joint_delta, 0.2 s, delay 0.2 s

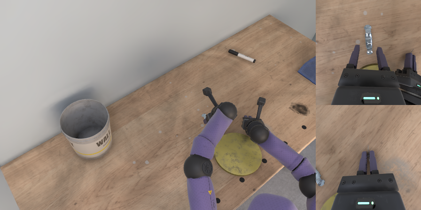R joints 104 2 -85 55 46 -65 -120, 606 20 14, 78 1 -62, 2 -100 0, 6. L joints 133 20 -126 57 -72 70 57, 558 167 48, 41 14 -90, 43 -90 6, 41. Torso joints 194. Camera -73 296 957, 59 8 -80, 13 -99 0

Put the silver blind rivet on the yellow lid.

R496497498491501502497494 L472474528462441530514503
